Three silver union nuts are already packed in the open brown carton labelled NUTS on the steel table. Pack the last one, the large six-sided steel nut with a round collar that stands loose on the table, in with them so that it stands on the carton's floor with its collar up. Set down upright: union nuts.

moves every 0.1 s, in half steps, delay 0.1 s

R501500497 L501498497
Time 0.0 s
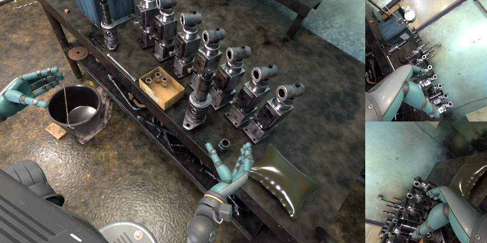C559 R550635314488495599598517512096t515488623i521606624m504606625r487607622l472604602e531678213 L428623345599486507507495400096t515512623i521394624m504394625r487393622l472396602e398674269

Lm500502500
Li498500500m500519499r500511501l500502501
L499500496i496500500m500544485r500542494l502524507
Li495500500m502555462r502564467l506554496
Lm502542456r503552448l507562468
Li498500500m502519468r502525456l504538454
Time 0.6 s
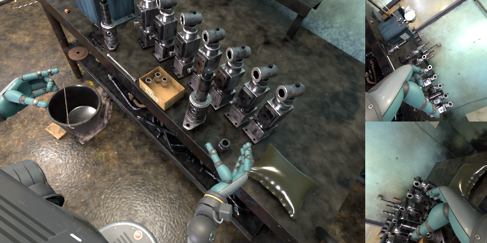C559 R550635314488495599598517512096t515488623i521606624m504606625r487607622l472604602e531678213 L428623345599486507507495400073t515512623i516395624m505452592r489457592l477449598e398674269

Ll502512462
Lm500501494r500500495l500500484
Li500501500m500500496r500499495l501500494
L509502499t500494501i500506501
L522510500501500502500t500489501i499511501m500500498
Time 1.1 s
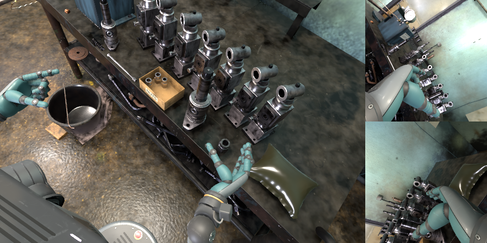C559 R550635314488496599598517512096t515488623i521606624m504606625r487607622l472604602e531678213 L428623345599486507507495400069t515511623i516397624m506457575r490460567l479461560e399674269

L542520502502502506500t500488501i499515501
L564532503502506511500t500487500i500514500
L580540505502508513500t500487500i500513500
L586542504501510516500t500487500i500505500
L587542501503512519500t500494500i500506500
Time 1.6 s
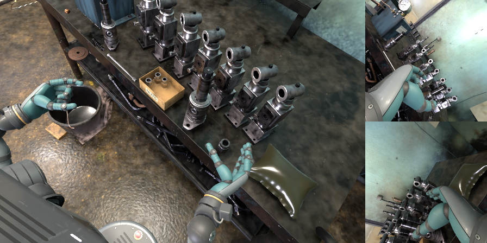C559 R550635314488496599598517512096t515488623i521606624m504606625r487607622l472604602e531678213 L446633346600496501501497400039t515491624i515417625m506457574r490460567l479461559e404677269

R498498497 L588542500504512521500t500495500
L590540499503514522500t500496500i500506500r500500499
L589540497503514522500t501482498i502518498m500500497r500500497l500499498
L589540497504514524500t500499500i500502500m500499500r500500499l500499500
L589538494505512526500i500495500m500500501l500500501
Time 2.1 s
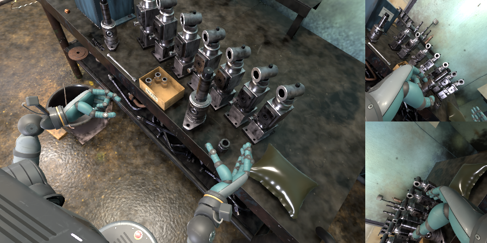C559 R550635314488496599598517512096t515488623i521606624m504606625r487607622l472604602e531678213 L471645346598516488488500401018t516477624i516431624m506457572r490460565l479461558e406678276

L591538493505510526500i499490501r500500501e521510543
L591538493506510524500e533512547
L591538493505508526500
L590536491504504524500
L590536491505502523500
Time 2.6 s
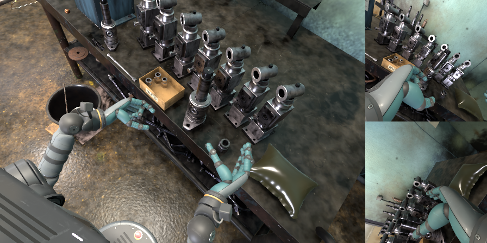C559 R550635314488496599598517512096t515488623i521606624m504606625r487607622l472604602e531678213 L497657344590539481480501402031t515485624i515421625m506457574r490460566l479461560e415681288

L592536490505500523500
L592536490504498524500
L592534490503498522500e571502532
L593534492503498519500e562494536
L593536492505498518500e557488539
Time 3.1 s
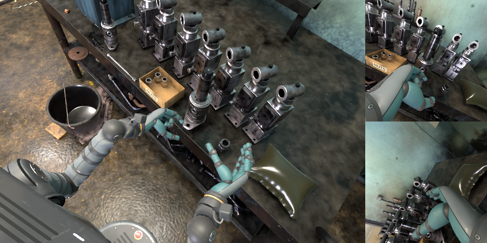C559 R550635314488495599598517512096t515488623i521606624m504606625r487607622l472604602e531678213 L522667342580557483480500402031t515485624i515421625m506457574r490460566l479461560e433682297

L593536492503496515500e556484542
L592536495502496513500e554478546
L583538499501498509500e550478537
L572536501501498504500e542482528
L553530501e530484521
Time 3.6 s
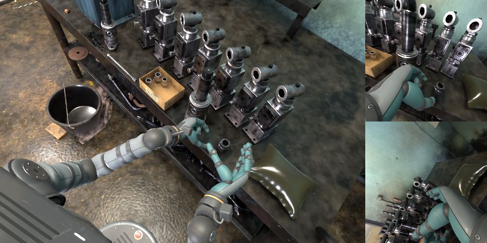C559 R550635313488495599598517512096t515488623i521606624m504606625r487607622l472604602e531678213 L546678341574566486482500402031t515485624i515421625m506457574r490460566l479461560e447677307

L532520501e517488515
L513512501e508494509
L503504501e505498504
Le503498501
hold
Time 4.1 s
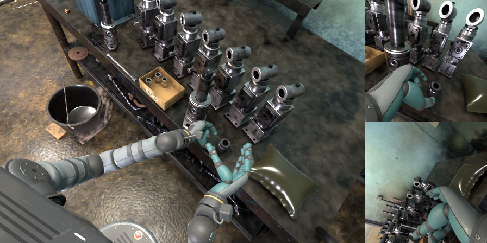C559 R550635313488495599598517512096t515488623i521606624m504606625r487607622l472604602e531678213 L551681341574566487482500402031t515485624i515421625m506457574r490460566l479461560e450676309

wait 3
L497498499
hold
hold
L499500498
L510508501e507494510
L524516504e514486517
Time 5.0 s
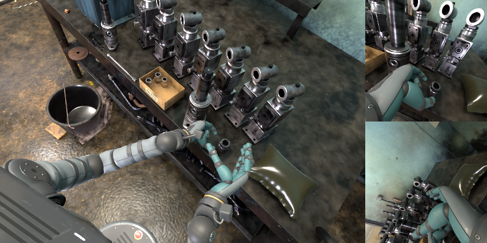C559 R550635313488495599598517512096t515488623i521606624m504606625r487607622l472604602e531678213 L552682341574566486482500402031t515485624i515421625m506457574r490460566l479461560e450675309

L539522508e525482517
L546528508e535478518
L541528504e533484510
L528526503e526490500
L516518499
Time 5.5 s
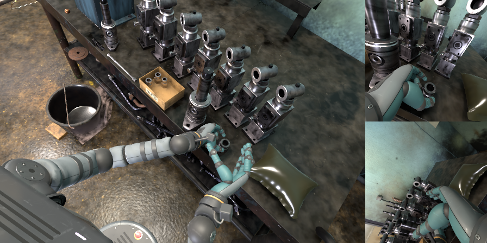C559 R550635313488495599598517512096t515488623i521606624m504606625r487607622l472604602e531678213 L563689343574566486482500402031t515485624i515421625m506457574r490460566l479461560e457671312

L506512498
L502506499
hold
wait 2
Lt500494500i500505500
hold
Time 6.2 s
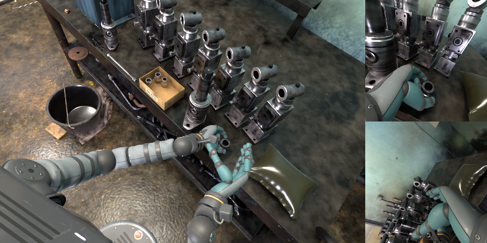C559 R550635313488495599598517512096t515488623i521606624m504606625r487607622l472604602e530678213 L564691343574566486482500402031t515485624i515421625m506457574r490460566l479461560e458671311

Lt500494500i500505500
Lt500496500i500502500
Lt500496500i499500500
hold
Lt500496500
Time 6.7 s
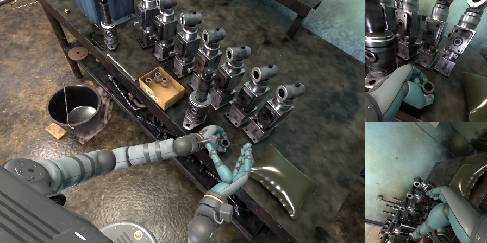C559 R550635313488495599598517512096t515488623i521606624m504606625r487607622l472604602e530678213 L564691343574566486482500402020t515476624i515424626m506457574r490460566l479461560e458671311

Lt499496500
Lt500496500
Lt500498499i501505499
Lt501492498i502512498m500500497r500499498l500500498
Lt501485496i502518497r500500497l501500497
L497496499t501484496i501518497m500500497
L497494499t501483495m500500497r500500497l501499497
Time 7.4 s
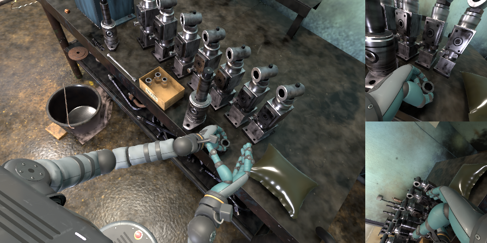C559 R550635314488495599598517512096t515488623i521606624m504606625r487607622l472604602e530678213 L564691343574566486482500402017t515474624i515427625m506457572r490460563l479461557e458671311

L496488498m500500497r500500497
L494482499t502483495i502516496m500500497l500500498
L483468499502498499500i503517496m500500497r500500497l500500498e489494517
L462454501e472496523
L436450504500496500500m500500497r500499497l500499498e452502522
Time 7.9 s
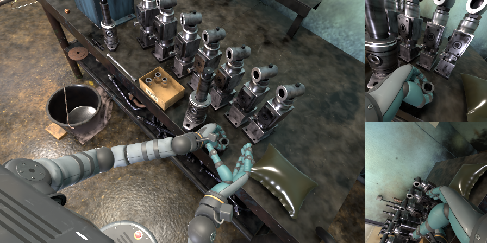C559 R550635313488495599598517512096t515488623i521606624m504606625r487607622l472604602e531678213 L560685343574566488483500401017t514474624i515427625m506457567r490460559l479460554e455671314

L414458508499494498500e437506517
L403468513500492500500m500500497r500499498l500499498e426504515
L401476520500492500500e421500514
L404482529500490500500e421494514
L408488541500490500500t503483495m500499499r500499499l500499499e421488514
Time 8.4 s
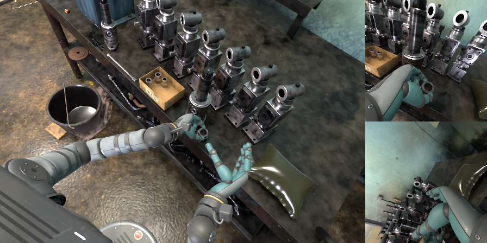C559 R550635313488495599598517512096t515488623i521606624m504606625r487607622l472604602e531678213 L535677349575566493491500400017t514474624i515427625m506457564r490459557l478459551e434671318

L414488551500492500500e426480515
L422488563500492500500e434472519
L433486573500494500500t503483496i502516496m500499500r499498499e445466522
L443486580500494500500e459464525
L454484587
